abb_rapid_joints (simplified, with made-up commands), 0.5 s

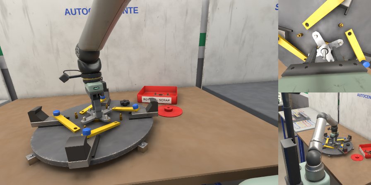R joints -52 53 -12 72 11 56 106, 490 459 68, 0 0 -100, 92 39 0, 54. Torso joints 554. Camera -4 332 287, 95 -8 -30, -9 -99 -5
MoveAbsJ [-52.3,53.3,-11.8,71.8,11.4,56.2,105.8], v10, fine, tool0;
g_MoveTo 53.6;
Set_torso [553.8];

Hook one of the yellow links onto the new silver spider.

MoveAbsJ [-52.5,50.3,-12.3,71.0,10.9,59.9,106.1], v80, fine, tool0;
